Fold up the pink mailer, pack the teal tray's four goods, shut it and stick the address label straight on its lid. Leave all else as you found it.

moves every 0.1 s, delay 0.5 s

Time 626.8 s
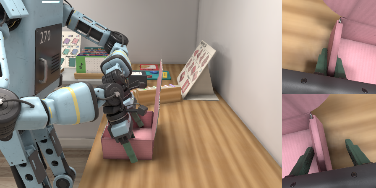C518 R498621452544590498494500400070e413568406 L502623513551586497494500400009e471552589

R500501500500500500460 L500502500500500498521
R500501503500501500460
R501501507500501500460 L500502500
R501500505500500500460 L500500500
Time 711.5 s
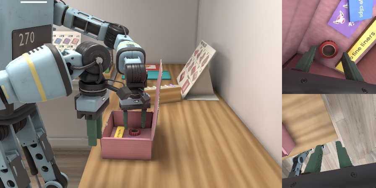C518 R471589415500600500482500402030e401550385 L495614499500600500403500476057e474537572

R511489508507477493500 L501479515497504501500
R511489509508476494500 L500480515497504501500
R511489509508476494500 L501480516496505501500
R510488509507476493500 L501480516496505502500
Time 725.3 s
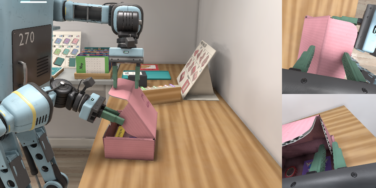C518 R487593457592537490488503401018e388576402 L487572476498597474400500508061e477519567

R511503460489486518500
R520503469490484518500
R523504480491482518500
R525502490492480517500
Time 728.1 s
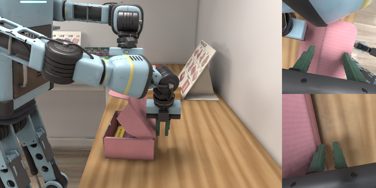C518 R519613474502596526600500493018e447542436 L488572476498597474400500508061e477518567

L498520501500501499500
L499521502500501495500e500505501
L501521502500501493500
L504521501500500492500
L505522501500500491500
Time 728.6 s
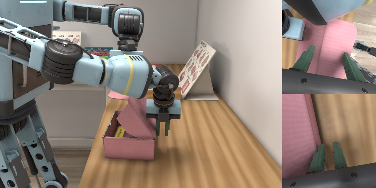C518 R519613474502596526600500493018e447542436 L487577476495596474400497509061e477522567

L501522501500500487500
L496522502499500483500
L493522502499500480500
L493522502499500480500
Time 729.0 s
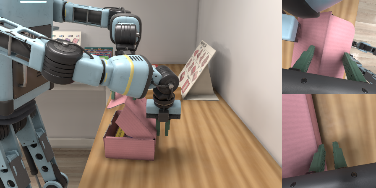C518 R519613474502596526600500493018e447542436 L486585476500596474401503510062e477525567

L494522501498500480500
L495521501498500482500
L496513501499500494500
L496504501501500507500e501497500
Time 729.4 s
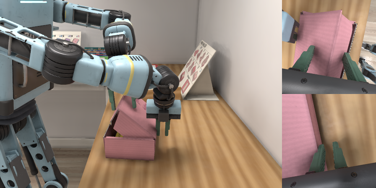C518 R519613474502596526600500493018e447542436 L485593476520594472403524510062e476528568

L498500501502500515500
L498500500502500518500
R501499499 L497502500501500520500
R502498498 L496504500501500521500
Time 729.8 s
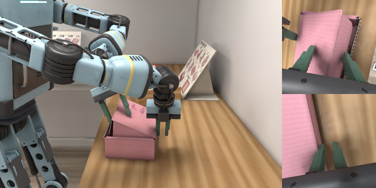C518 R519613474502596526600500493018e447542436 L482602477544585469413548509062e475533566

R506492494503502500500 L497506500502500521500
R509487489505503500500 L498506500502500520500
R508483485505502499500 L498506500501500516500
R504481485505501499500e499491482 L499506500501500512500
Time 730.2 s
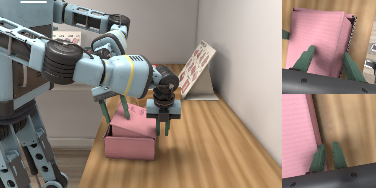C518 R519613474502596526600500493018e447542436 L481602477524593472405528510061e476531567

R501482484504500500500 L499506500501500509500
R500485486504500500500 L499505499500500506500
R499490490 L499507500500500504500
R499493492502500500500 L500506500
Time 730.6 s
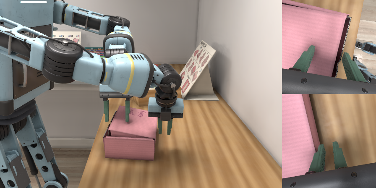C518 R522609471503595531600500490018e447540433 L480604477496597474401499510061e475534567

R500495496
hold
hold
hold
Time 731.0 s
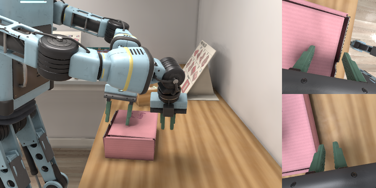C518 R522602464504593536599500490018e446538426 L479606477485596475401488510061e474537565

R500492500 L500486500501500501477
R499484499 L500472504501500500500e506482507
R498483498499501500500 L501471522501499497500e508478526
R495491497498503501500 L500483544502498495500e506483544
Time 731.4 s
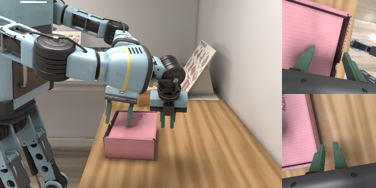C518 R522600463504593538599500490018e446537425 L479607477485596475401487510061e474537565

R494497496498503501500 L501492558502498493500e502487556
R494498495498503501500 L501496564502498492500e496488560
R493500494498503502500 L500499567503498492500e491489561
R493500495498503501500 L500499567503498492500e486490560
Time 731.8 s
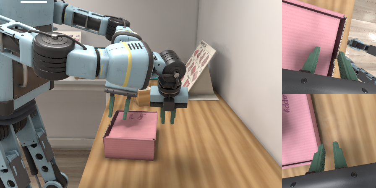C518 R522595462504593537599500489018e445535422 L480598481486596476401488510038e476531570

R492502494498504501500 L501501567503498492500e481491560
R493501495498504501500 L502500566502498491500e475491558
R493500494498503501500 L501500566503498491500e470492557
R493500495498503502500 L500500567503498492500e464492555
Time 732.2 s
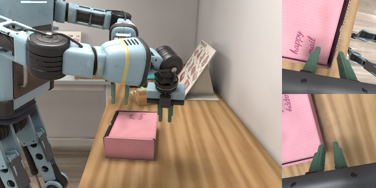C518 R519593460504594534599501484018e444534418 L481595508499598479400500506038e475526595

R493501494497504502500 L500499566503498492500
R494499495497504501500 L501498566503498491500
R493501495498503501500 L501500566503498491500
R493501494498503501500 L501500566503498492500
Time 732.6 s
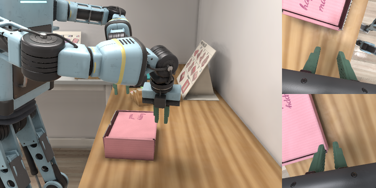C518 R516594458505595531598502479018e442534414 L482595537513598482401514503038e465522621

R493501494498503501500 L501499567503498492500
R493500495498503501500 L500499566502498491500
R493500495498504502500 L500499567502497491500
R493500495498504501500 L501498566502497491500
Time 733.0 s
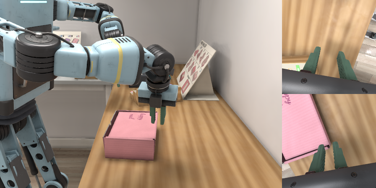C518 R513594456504596527596503474018e440534411 L483595566526595486404527501038e444519644

R493500495498503501500 L502498566503498491500e445492510
R493500494498503501500 L501499567503498491500e449495505
R493500494498503501500 L501499566502497491500
R493500495498504502500 L500499566502497491500
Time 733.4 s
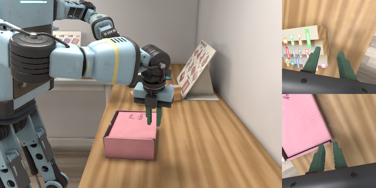C518 R510594453504597524595504468018e438534408 L483594595539592490408539499038e417516657

R493500495497504502500 L501498566503498491500e472493498
R493500494497503501500e497495494 L501498567503498492500e479493498
R493501494498503501500 L500498567502497491500e487491498
R495499495498503501500 L500497565502498491500e496488499
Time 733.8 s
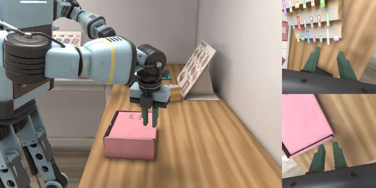C518 R507594451504598520593504464018e436534405 L484594625551586495414551497038e395512660

R494501496498503501500 L500498554503498493500e502491500
R496499497499502500500 L501497544503498494500e499501500
R496501497499502501500 L501499538502499495500e494513500
R496502497 L500500530501499496500e494516500
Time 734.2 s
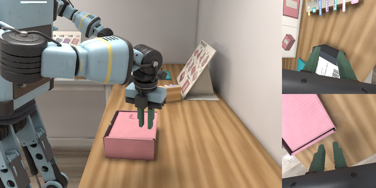C518 R504594449503599517591504459018e435532403 L485593654562578499422562496038e386509660

L500499515e497508500
Le500501500
hold
hold
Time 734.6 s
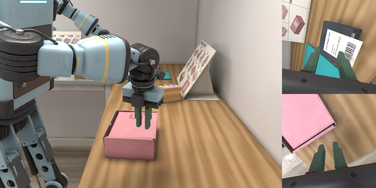C518 R501595447502599514589505455018e434532401 L486592674569572503428569496038e385509660

L500500500
hold
B496496500
B488488501
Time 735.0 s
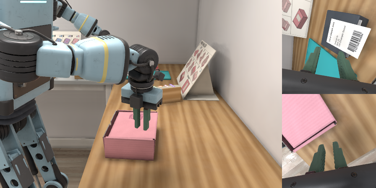C518 R501594447502599514589505455018e433532401 L486592678570571504429571496038e384511660

B480480503
B475474503
B474473503
B476476503
B482482502
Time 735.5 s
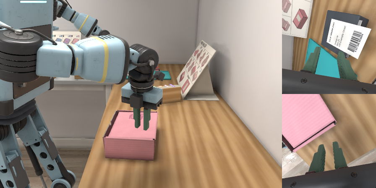C518 R501594446502599514589505455018e431532400 L485593678570571504429570496038e381511658

B491490501
hold
hold
hold
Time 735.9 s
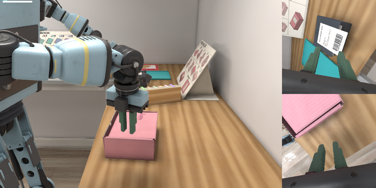C518 R488594438502599514589505456018e420532391 L470591669571571505429571496038e367511649

hold
hold
hold
hold
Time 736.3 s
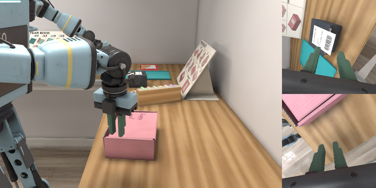C518 R484594435502599514590505456018e417532389 L465592667571571505429571495038e364511647

L502502501
L507508502
L512515504
L515518505
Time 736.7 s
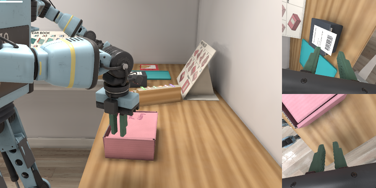C518 R484594436502599514590505456018e417532389 L466592667570571505429571495038e364511647

L515517505
L509510503
hold
L499501500
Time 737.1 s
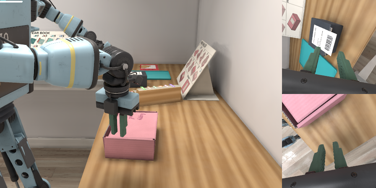C518 R484594436502599514590505456018e417532389 L468594667570571505429571495038e368514648

L500500500
L501501501
L505507502
L509513503
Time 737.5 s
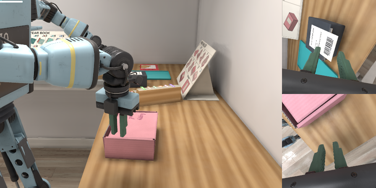C518 R484594436502599514590505456018e417532389 L473600669570571505429571495038e373517648

L511514503
L511513502500499500500
L508510501e514505500
L505507501e511500500
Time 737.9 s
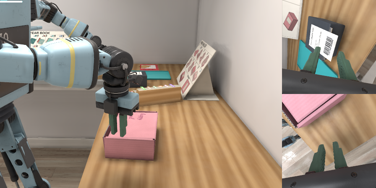C518 R484594436502599514590505456018e417532389 L473600669570571505429571495038e374518648

L504505500e511497500
L505504500e513494500
L505504501e514494499
L506502501
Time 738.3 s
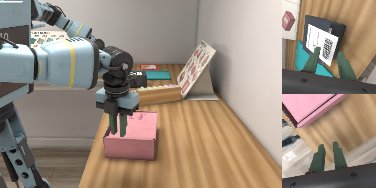C518 R484594436502599514590505456018e417532389 L478606670570571505429571495038e380522647

L506499501
L504496501
L502492501
L501491500
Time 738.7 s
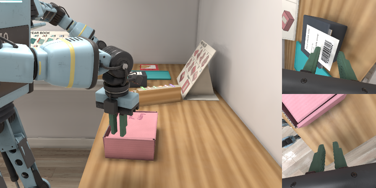C518 R484594436502599514590505456018e417532389 L480608670570571505429571495038e386520647

L501491500
hold
L500498500
hold
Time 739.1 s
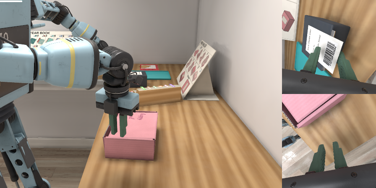C518 R484594436502599514590505456018e417532389 L482607671570571505429570495038e387518647

hold
L500498500500500500462
L500496500
L500495500
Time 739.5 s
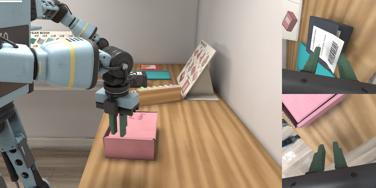C518 R484594436502599514590505456018e417532389 L482605671570571505429570495038e387517647

L500496500
L500497500
hold
hold
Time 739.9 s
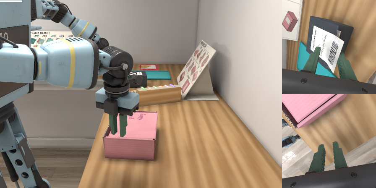C518 R484594436502599514590505456018e417532389 L482604671570571505429571495024e386516647

L502499500
L505493501
L508486501
L509482501
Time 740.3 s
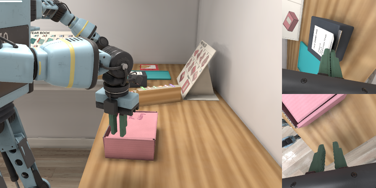C518 R484594436502599514590505456018e417532389 L482602671570571505429570495000e386516647

L509481501
L509480501
L509480500
L507477500
